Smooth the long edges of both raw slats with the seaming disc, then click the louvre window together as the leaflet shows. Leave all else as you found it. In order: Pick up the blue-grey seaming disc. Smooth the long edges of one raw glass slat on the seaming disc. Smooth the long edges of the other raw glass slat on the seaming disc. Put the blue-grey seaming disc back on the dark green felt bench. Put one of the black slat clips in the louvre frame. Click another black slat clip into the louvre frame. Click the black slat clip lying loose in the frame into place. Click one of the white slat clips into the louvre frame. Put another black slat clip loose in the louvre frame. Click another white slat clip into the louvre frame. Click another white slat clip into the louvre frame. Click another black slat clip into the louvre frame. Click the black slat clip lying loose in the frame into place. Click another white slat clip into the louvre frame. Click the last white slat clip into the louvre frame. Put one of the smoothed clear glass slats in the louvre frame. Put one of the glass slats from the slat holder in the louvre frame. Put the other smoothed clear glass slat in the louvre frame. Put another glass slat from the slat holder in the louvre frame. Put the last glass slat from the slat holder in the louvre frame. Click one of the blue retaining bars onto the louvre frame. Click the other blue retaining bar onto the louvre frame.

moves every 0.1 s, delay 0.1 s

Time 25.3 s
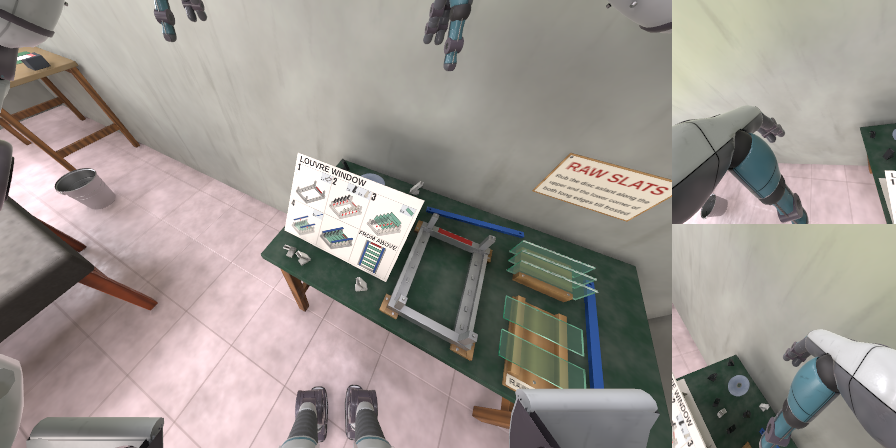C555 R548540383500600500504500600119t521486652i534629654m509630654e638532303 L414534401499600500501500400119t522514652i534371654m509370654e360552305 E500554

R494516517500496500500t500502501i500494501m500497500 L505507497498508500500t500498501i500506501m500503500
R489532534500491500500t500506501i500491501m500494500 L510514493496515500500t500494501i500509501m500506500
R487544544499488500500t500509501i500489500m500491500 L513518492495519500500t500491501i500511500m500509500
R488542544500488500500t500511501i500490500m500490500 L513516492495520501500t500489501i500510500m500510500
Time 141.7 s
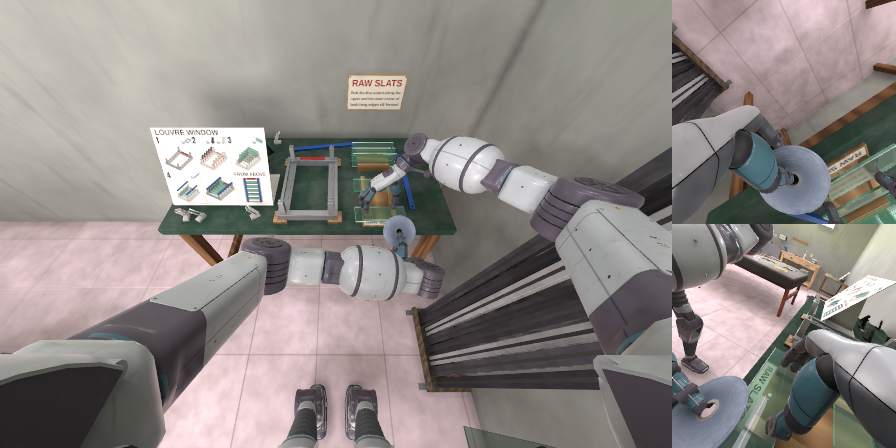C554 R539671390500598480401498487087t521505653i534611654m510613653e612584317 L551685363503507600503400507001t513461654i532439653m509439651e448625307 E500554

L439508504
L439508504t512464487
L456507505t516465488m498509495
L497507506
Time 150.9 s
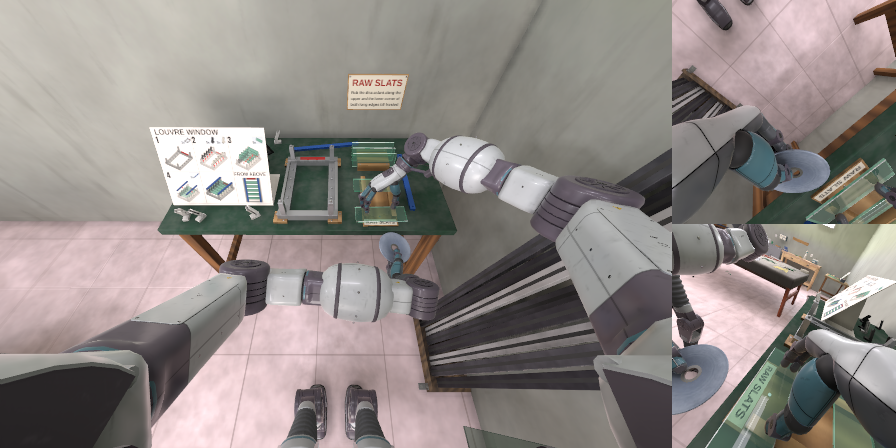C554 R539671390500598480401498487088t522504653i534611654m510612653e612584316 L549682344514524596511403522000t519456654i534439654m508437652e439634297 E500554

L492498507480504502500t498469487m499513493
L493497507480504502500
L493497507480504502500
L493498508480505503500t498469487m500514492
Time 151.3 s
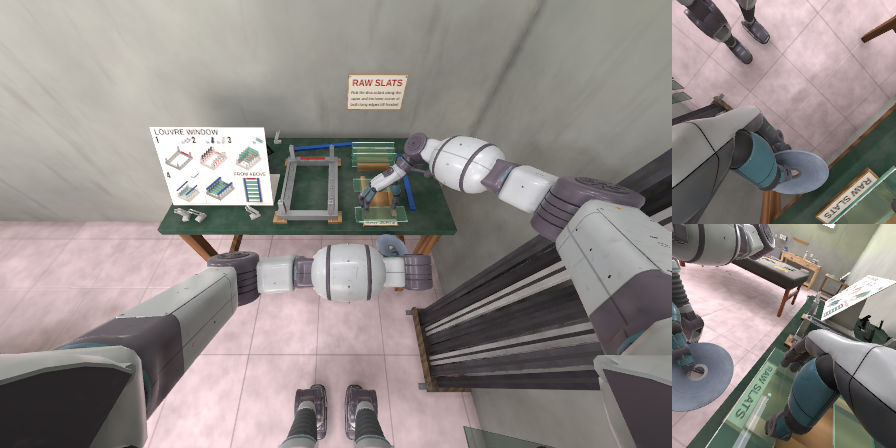C554 R539671390500598480401498487088t522504653i534611654m510612653e612584316 L546682345519549585516413547000t518456653i534439654m507437652e435630301 E500554

L492498508480505503500
L494498507483504502500
Lm498513493
L501502504t498471488i497510496m498512494
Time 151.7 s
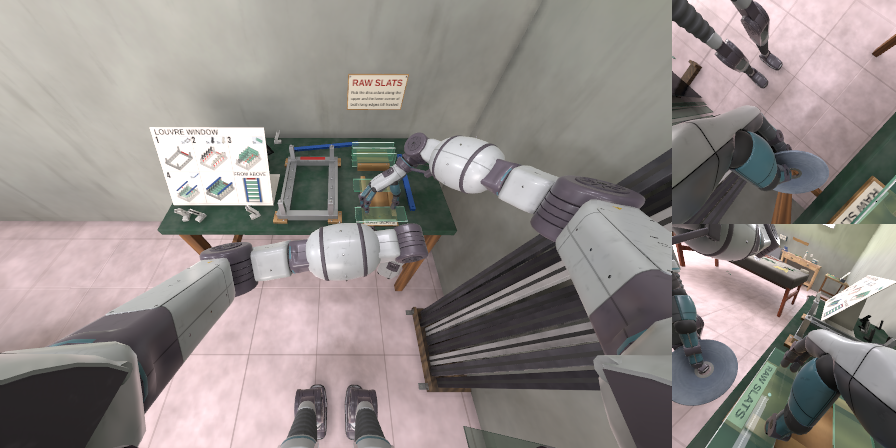C555 R539671390500598480401498487088t522504653i534611654m510612653e612584316 L543681345521566572521425563000t518456653i534439653m509437652e433627304 E500554

Lt496477491i497507497m499509495
L501501503t496479492i497506497
L502502502502499499500m498509495
L504503500508497497500
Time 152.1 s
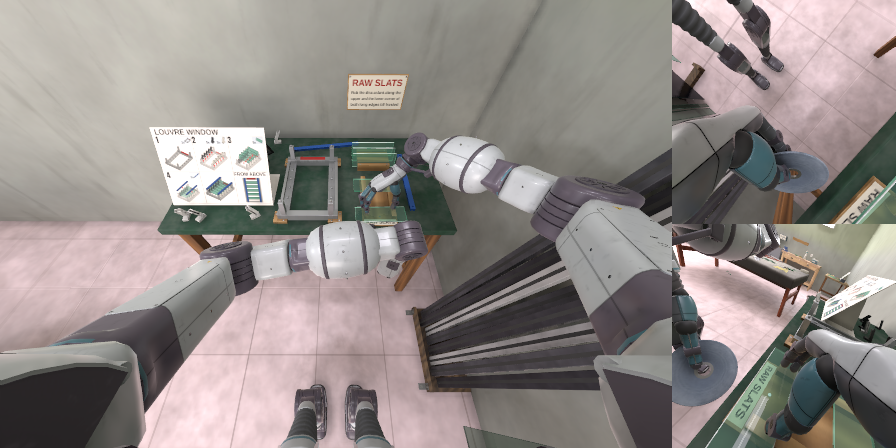C554 R539671390500598480401498487088t522504653i534611654m510612653e612584316 L543681346521566572520425563000t516456653i533439653m510436653e433627304 E500554

L506505497513495495500
L507505496516494494500t499478492i499508497m498512494
L507505497517494494500t500475490i498509496m498513493
L507505499517495493500t501472489i497510496m498515492
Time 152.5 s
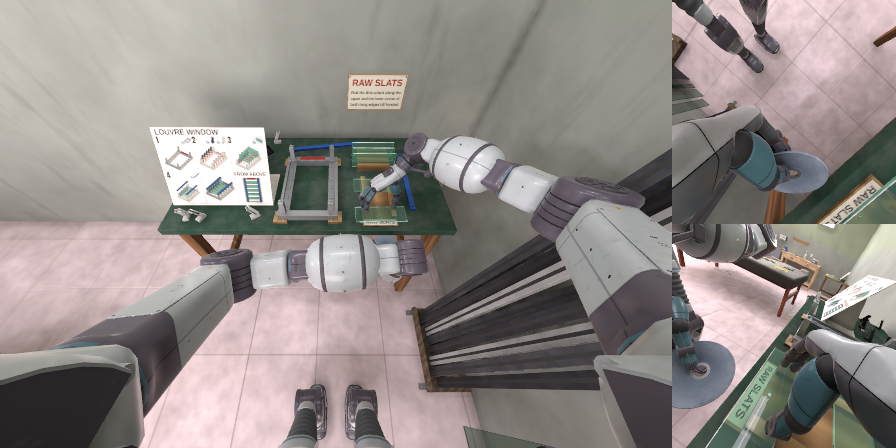C554 R539671390500598480401498487088t522504653i534611654m510612653e612584316 L545681345519548586510412547000t515455653i533439653m508436653e432631300 E500554

L507506501517495493500t502471488i497510495m499516491
L507506503517494494500
L508507504516494494500
L508507506516494493500
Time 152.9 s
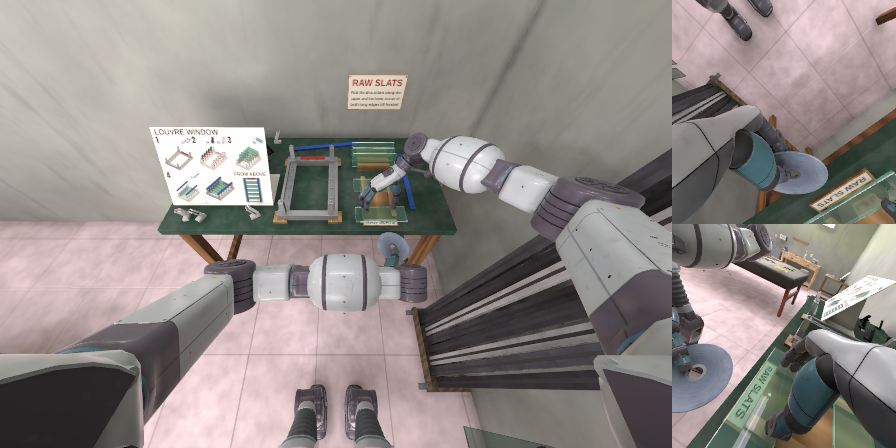C554 R539671390500598480401498487088t522504653i534611654m510612653e612584316 L547682345516527595500404528000t514455653i533440653m507436652e433634296 E500554

L508507508517495493500t503471489m500517490
L508508509517495494500
L507507512515495495500
L506503517512496496500
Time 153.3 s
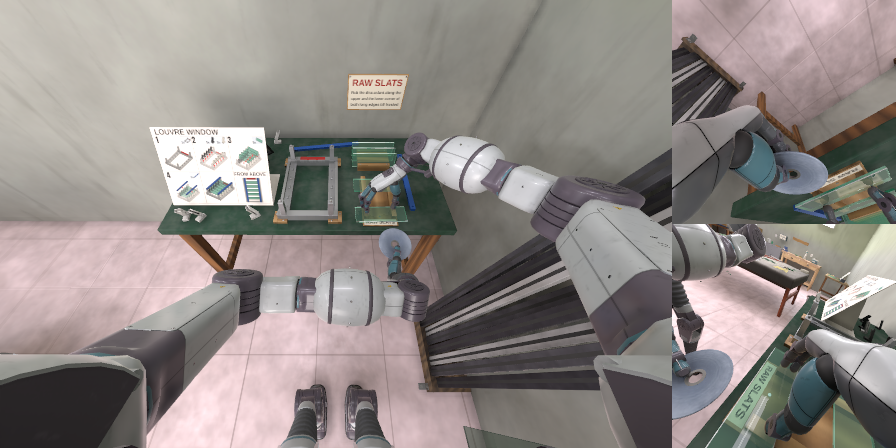C554 R539671390500598480401498487088t522504653i534611654m510612653e612584316 L550682349508501600490401502000t514455653i533440653m508436652e438639291 E500554

L504500521507498497500
L501497525
L500499525499500501500
L501506521494499506500
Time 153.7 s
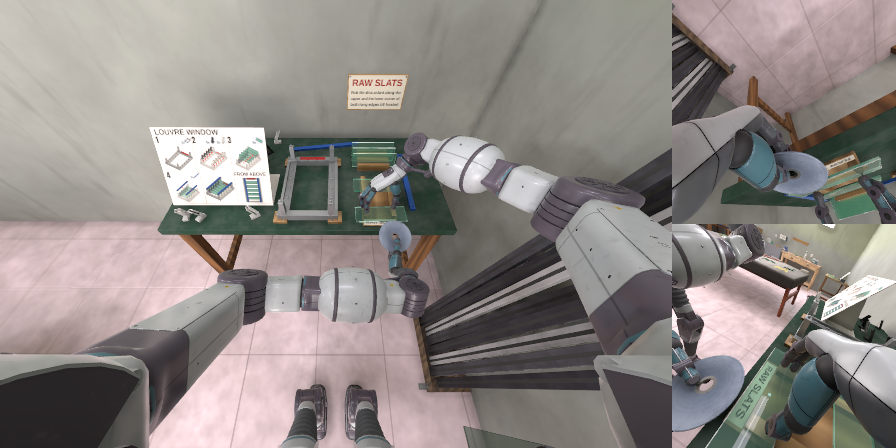C554 R539671390500598480401498487088t522504653i534611654m510612653e612584316 L551681357506494600488401495000t514455653i533440653m508436652e440637293 E500554

L501512516490497510500
L502515514488496511500
L508515512489497510500
L523511510493498506500
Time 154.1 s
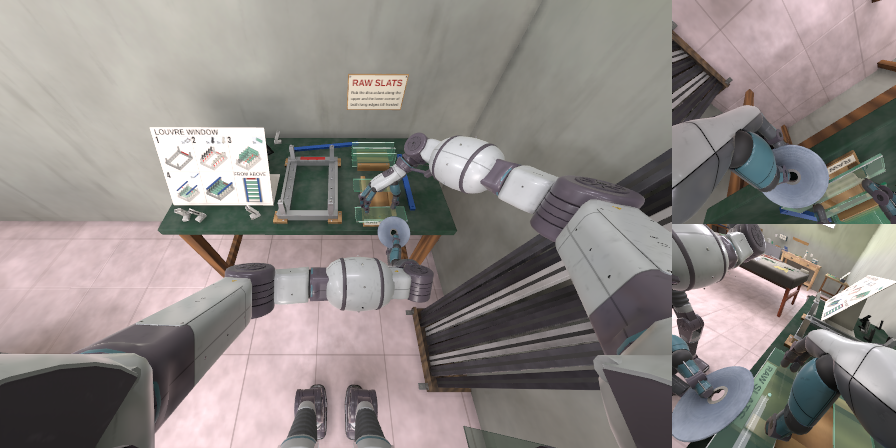C554 R539671390500598480401498487088t521503653i534611654m510612653e612585317 L552685362503507600500400507000t515458653i533437654m508439652e447636296 E500554

L522508508t503468488i497514495m499513492
L495507506496499502500
L463508506
L445508506t509462486m501507496
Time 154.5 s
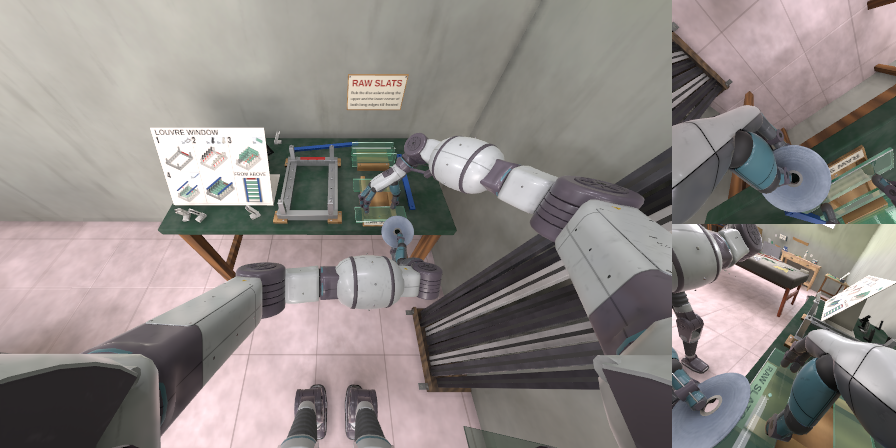C554 R538671390500598480401498487088t521504653i534611654m510613653e612584317 L550685362502507600501400507001t512460653i535438654m507440651e446636296 E500554

L456508505t515462486e461497504
L496507505
L535506507
L555505508t516461486i494515494
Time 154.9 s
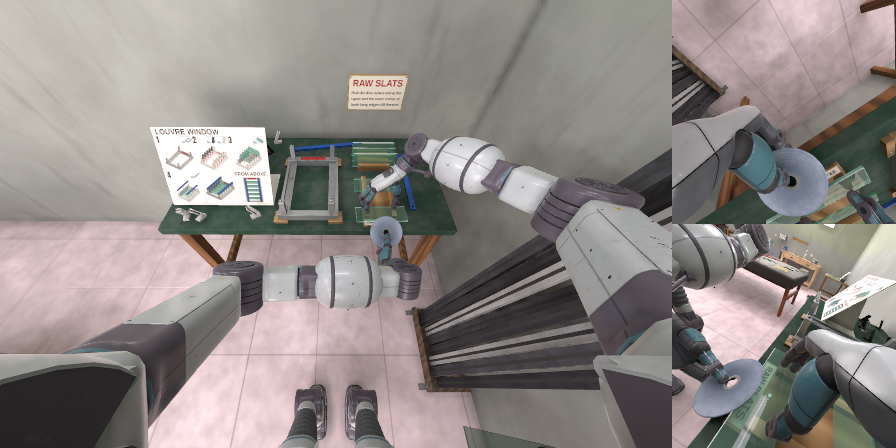C554 R539671390500598480401498487089t520502653i534611654m510611653e613585317 L547685362503507600501400507002t517461654i535437655m510440651e443635296 E500554

L549504508498498501500
L527503504503500498500t505460485i495515493m498507496
L504502502508501495500
L494501501511502494500t500462485i497511495
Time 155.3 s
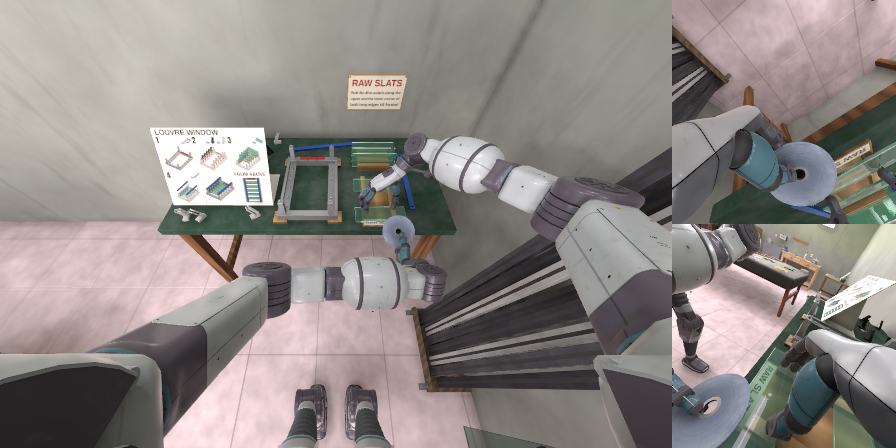C554 R539671390500598480401498487088t521504653i534611654m510612653e612584317 L558684362502498600498400498000t524459654i533438654m509439652e454635295 E500554

L495498500512503493500m498510494
L497496499513503492500t501466486i497513494
L497498492512502493500
L499503475507501496500t500467486i498515493
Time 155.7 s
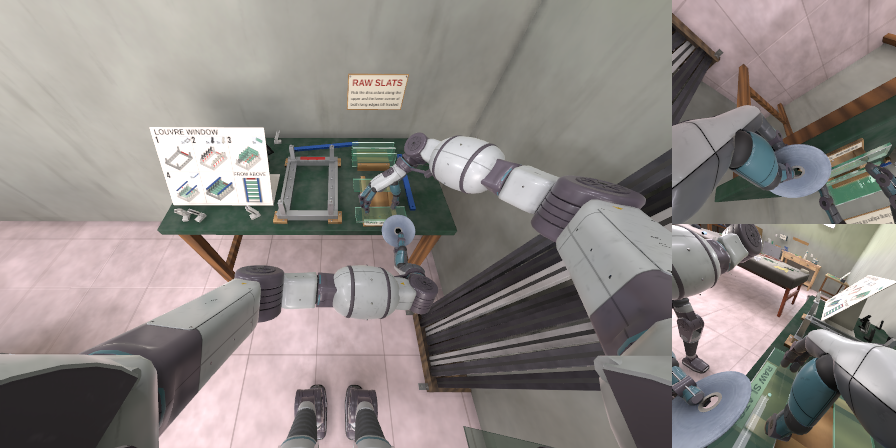C554 R539671390500598480401498487088t522504653i534611654m511612653e612584316 L556681360504479598487403480000t523456654i532437654m509438652e449637293 E500554

L501508461502501499500
L501509459498501501500i497513494e497510486
L499507467495501502500e494506491
L496502482489503504500t499467486i496511495
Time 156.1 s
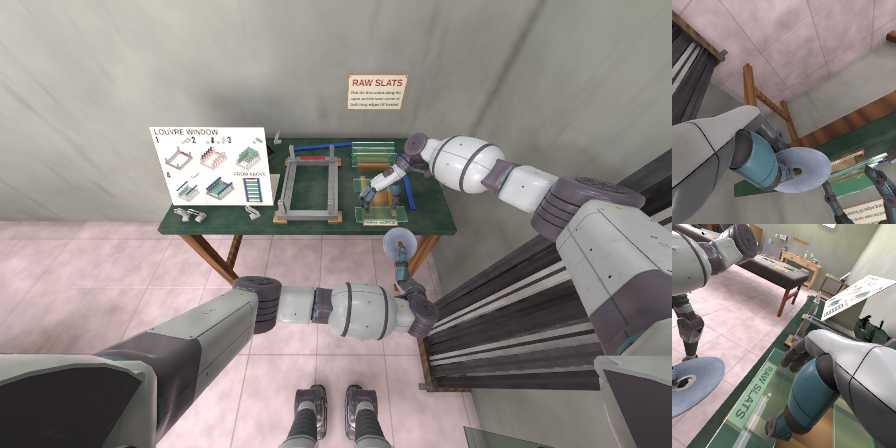C554 R539671390500598480401498487088t521504653i534611654m510612653e612584316 L556683344505480598487403481000t522456654i534438654m509438652e447641288 E500554

L492499492484504505500
L491496499482505506500
L491496501482505506500
L492496503481505506500
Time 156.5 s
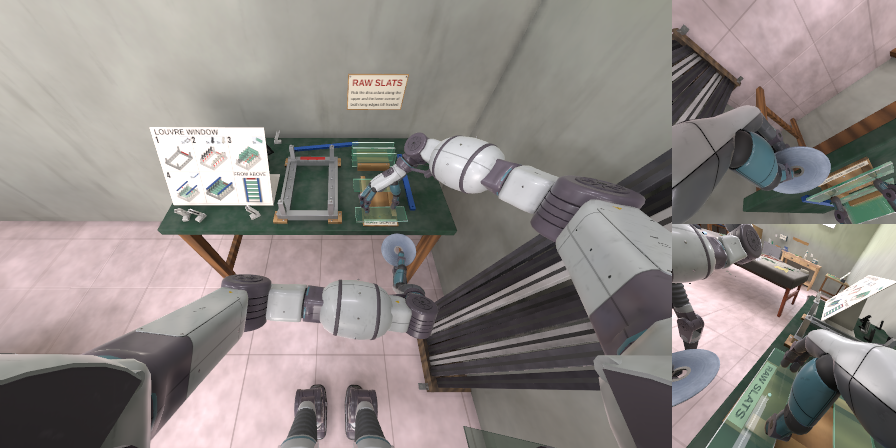C554 R539671390500598480401498487088t521504653i534611654m510612653e612584316 L553682341513504599494400505000t522456654i533437654m509438652e440639290 E500554

L492497504481504507500t498468487i498513495
L492497506481504507500
L492497507481505506500
L492497509481505506500t498468486i496511495
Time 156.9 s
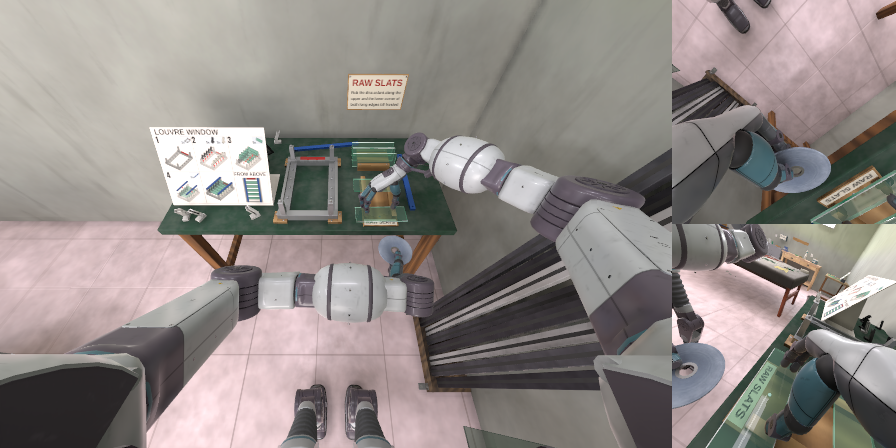C554 R539671390500598480401498487088t521504653i534611654m510612653e612584316 L550682341517527595502404527000t521456654i535438654m509438652e436636293 E500554

L492498510481505506500
L492498513481504507500
L492498514481504507500
L493498514481505506500t497468487
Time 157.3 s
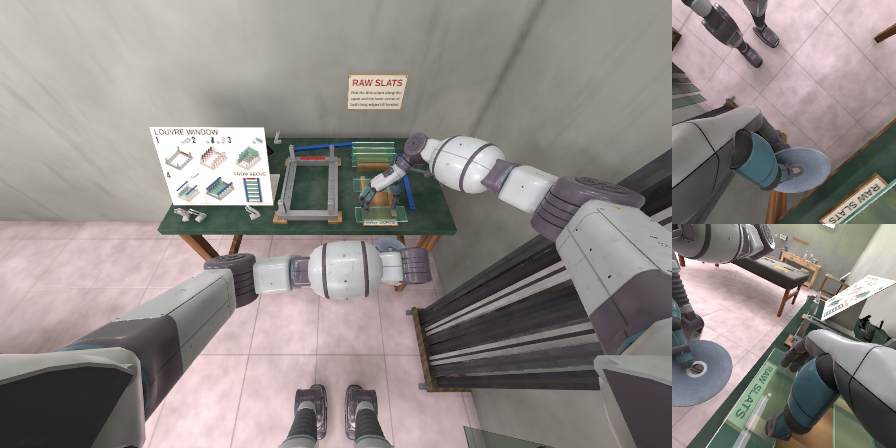C554 R539671390500598480401498487088t521504653i534611654m510612653e612584316 L546681344520555581513416553000t521456654i533437654m509438652e434630301 E500554

L495499512484504505500
L497500509490502503500
Lt496470487i498510495
Lt495476491i499507497m499508496
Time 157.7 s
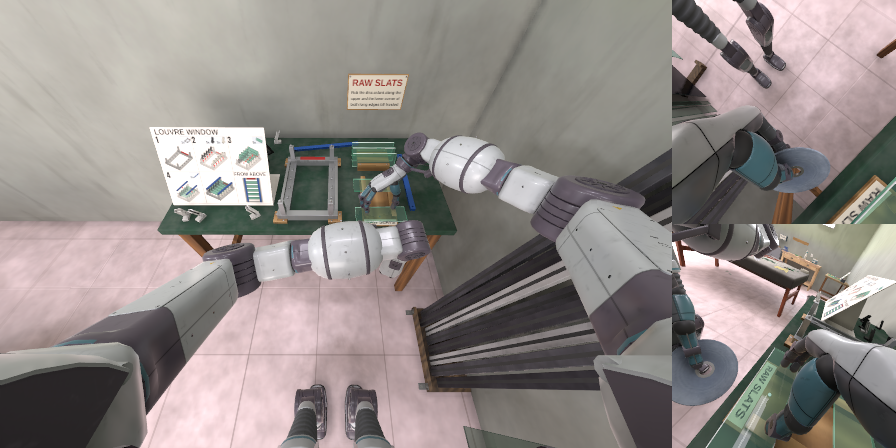C554 R539671390500598480401498487088t521504653i534611654m511612653e612584316 L544680346520567571519426564000t521456654i534438654m509438652e435628304 E500554

Lt494477491i498506498
R504521495 L499499502499497500500i498505498m499508496
R505507495 L494489500499491499500t495478492i498506498
R504497494 L489479499498485498500
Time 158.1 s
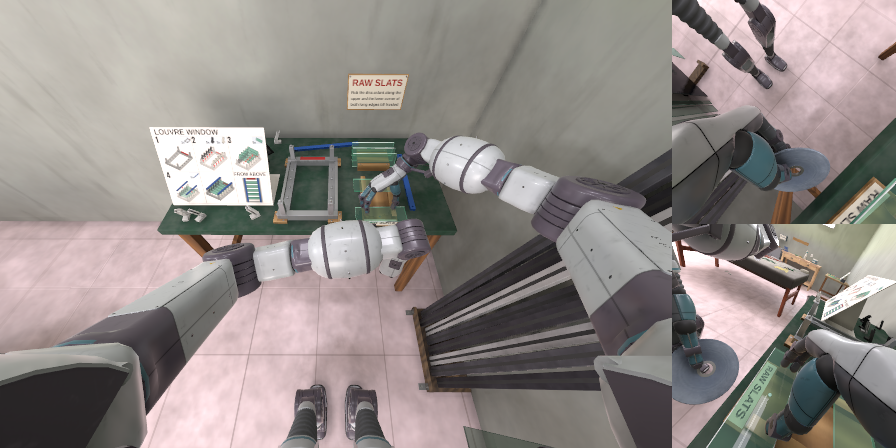C555 R539670389500598479401498487087t520504653i534611654m509613654e613584315 L543679344517567572515426566000t518456653i534436654m509437652e434628302 E500554

R503496491 L486474501498482497500t497477491i498508497m499510495
R501500490t500499500 L486474504498481497500t498474490i497509496m498511494
R500512491 L485478508498481498500t498471488i497510495m498513493
R499522495e494507500 L487483513498483498500t499470487i497511495e497491507
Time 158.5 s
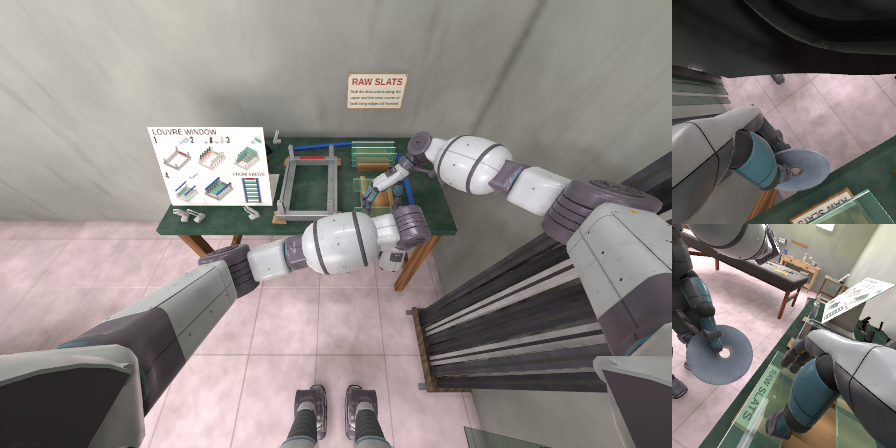C555 R540670385499598478401496487087t521505653i534611654m509611655e616585313 L536667346501569573495428569000t517455653i533437654m507437652e433628302 E500554

R500524499 L490492520498487498500t499471489i498510496e495486513
R501527499m499501500 L494501524498492499500e497488511
L497510525t499476491i498508497m501511494
Rt496503500 L500511523502500501500t498479493i498506498m501510495
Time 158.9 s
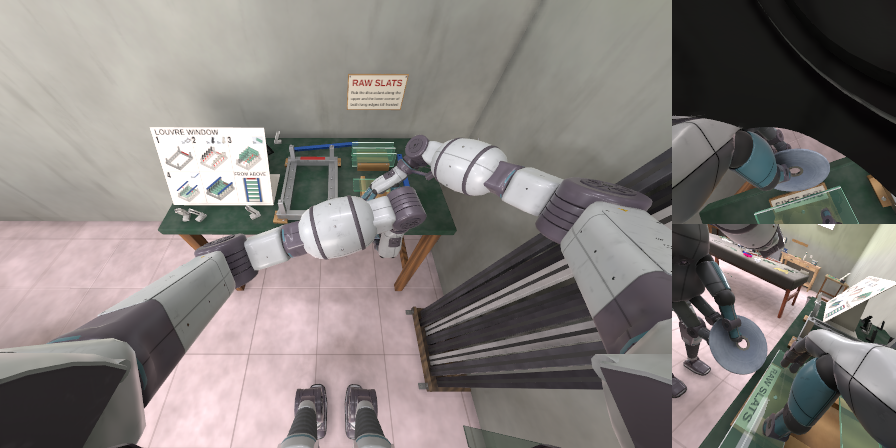C554 R539671388500598479401497487089t525501653i534611654m511610653e614584315 L533665355493570571484429569000t517455653i534437654m507437652e432624307 E500554

Rt495504500m497503502 L501508516508502503500
Rt495505500 L502505507513503505500t499476491i498507497m499512494
Rt494505501m497504503 L501503503515503506500t499473489i497509496m498513492
Rt494506501m497504503 L501503503515502506500t499476490i498508497m498512493
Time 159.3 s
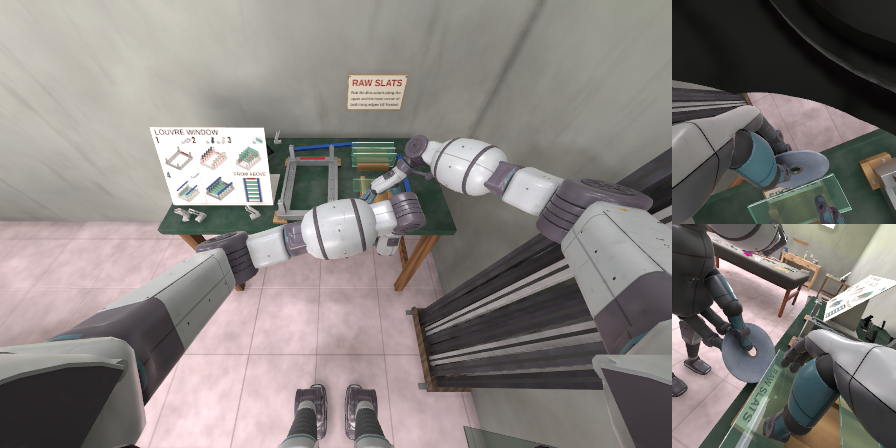C554 R539671387500598479401498487089t524502653i534611654m510611653e614584315 L533667359492561579490420560000t517456654i534437654m510437653e432623308 E500554

R503526498t493506501m497504503 L501503504515503506500t500473489i497510496m499513492
Rm497504503 L502503504515503506500t502469488i497512495m502514493
Rt493507500 L501503505516503506500m499515492
Rt492507500m496505504 L501503506516503506500
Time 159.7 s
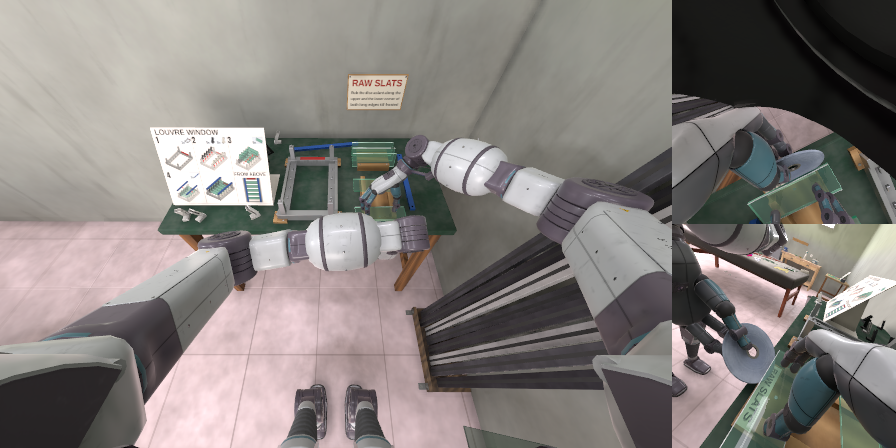C554 R539671387500598479401498487089t523502653i534611654m510611653e614584315 L532667360490542590498409542000t516457653i534436655m505437652e433622309 E500554

L501503506516503506500
Rt492507500 L494501507515502506500
Rt491507500 L478499507
Rt491507500m498504503 L463498507t498470488m495518490
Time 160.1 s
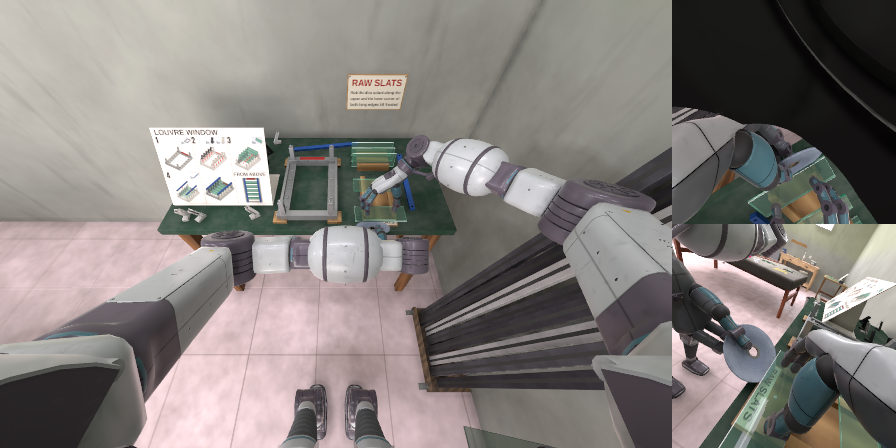C554 R539670387499598480401496488087t524504653i534611654m507612654e615584315 L531668359491525596506403525003t518456654i535433656m512433654e433622309 E500554

Rt490506500 L454498506
Rt490505500 L468499506
Rm500503503 L507500507
Rt489506500m501504503 L543500508
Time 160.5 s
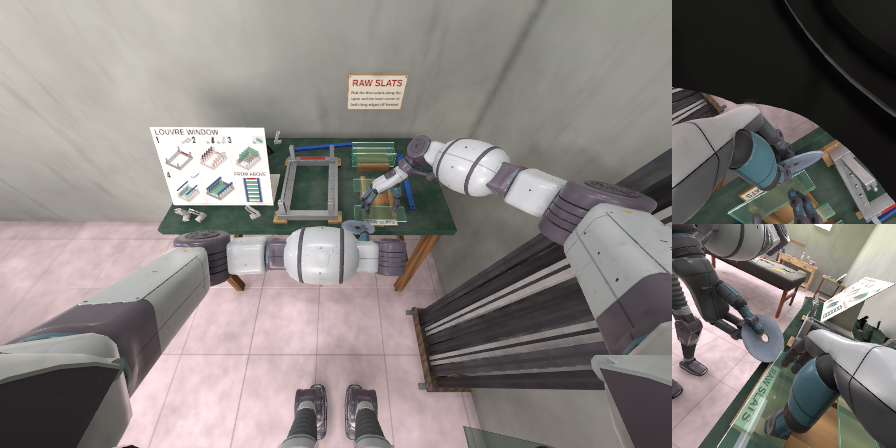C554 R540670388498598480401496489087t523503653i534611654m506611655e616585314 L520668359492525597506403525002t516456653i535434655m513432654e422621309 E500554

L562499508t503471489m494523486
Rm502506502 L565499507
Rm502505502 L563499506
Rt488506499m502504502 L545499506
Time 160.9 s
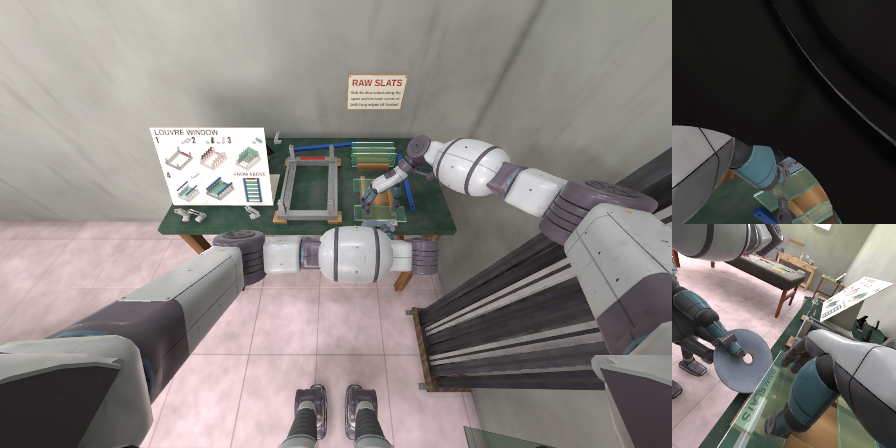C554 R539670388499598480401496490087t523505654i534611654m507612655e615584314 L543668360489524596507403525003t516456653i535432656m509432654e446622310 E500554

Rt488505499m502504502 L502498505
Rm502504502 L462498505t505472489i495517493
Rt488505499m502503502 L440499505
Rt488504499m502502502 L436499506
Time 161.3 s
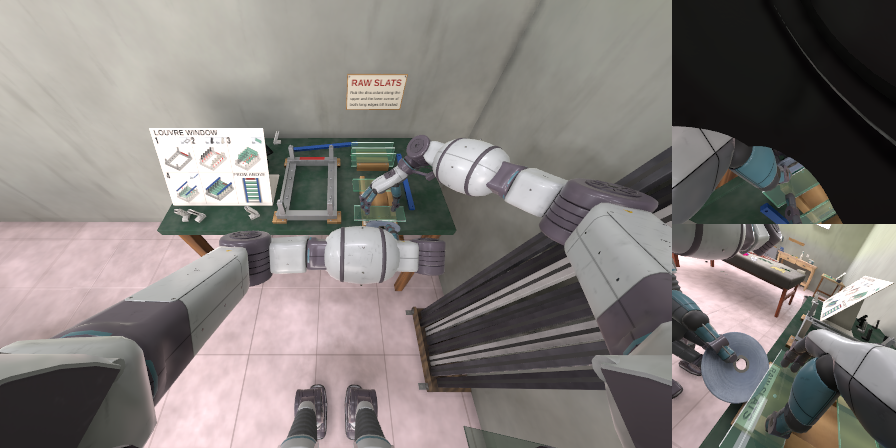C554 R539671388499598480401497490087t522506653i534611654m509614655e615584314 L535667360491524597506403525003t517456653i535432656m508433654e436622310 E500554

Rt488504499m502502502 L438500506
Rm501502502 L457500506
Rt488505499 L500500506
L540500507
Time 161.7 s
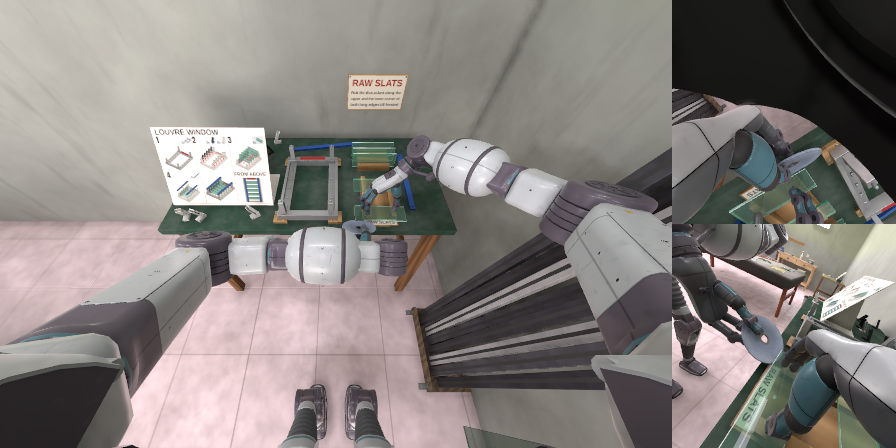C554 R540671388499598480401497490088t522504653i534611654m510613655e616584314 L519667359492524597506403525003t517456653i535432656m508433653e420621308 E500554

Rm500502502 L561500507
Rm499502502 L564500507
Rt488507500 L563499506
L545499506
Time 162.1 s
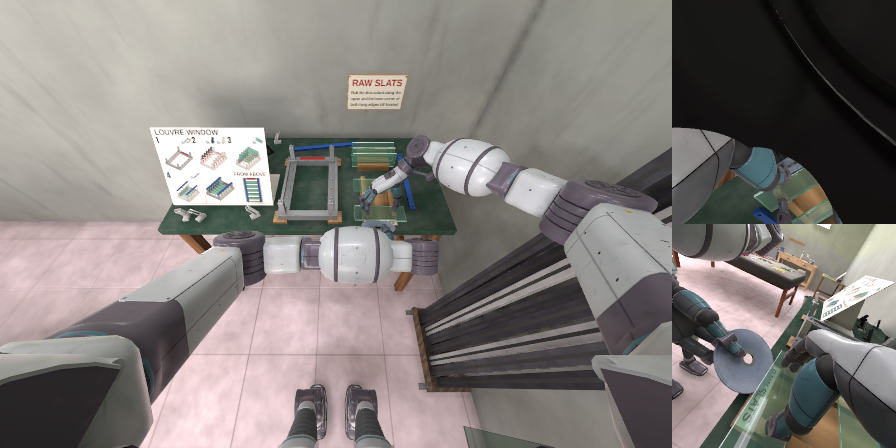C554 R539671387499598480401497489088t521504653i534611654m510613654e615584314 L543668360489524596507403525003t516456653i535432656m508433654e446622310 E500554

L503498505
Rm499500502 L463499505
L441499505
L436500506
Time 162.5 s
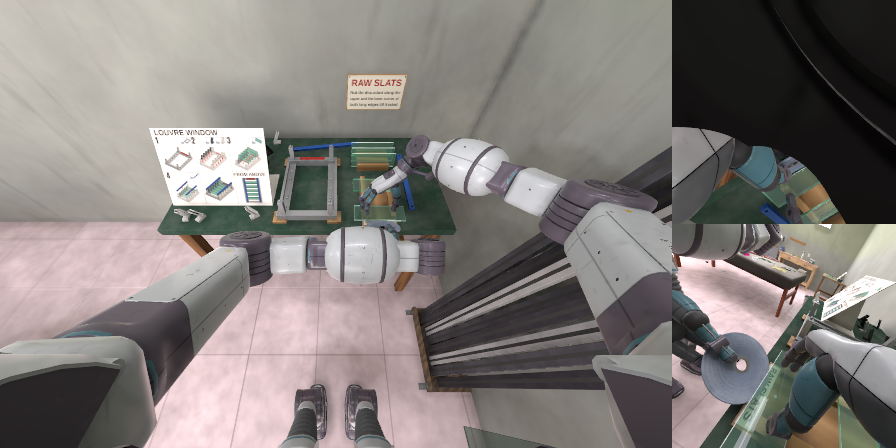C554 R539671387499598480401497489088t521505653i534611654m510614654e615584315 L538667360490524597507403525003t517456653i535432656m508433653e443623310 E500554

Rm499498502 L437500506t504472490i496518492m499523486
L456500506
L500500506
Rt490507499 L540500507i494516494
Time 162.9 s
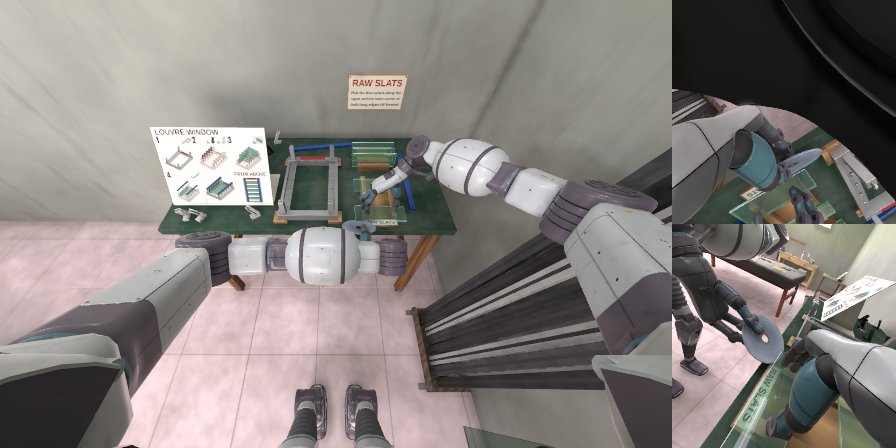C554 R540671387499598480401497489089t520503653i534611654m509612654e616584315 L520667360492524597506403525003t517456653i536433655m508433654e422621308 E500554

L561500508
Rm499500502 L565500507
L564500507t505472490i495518492
Rt490508500 L545499506
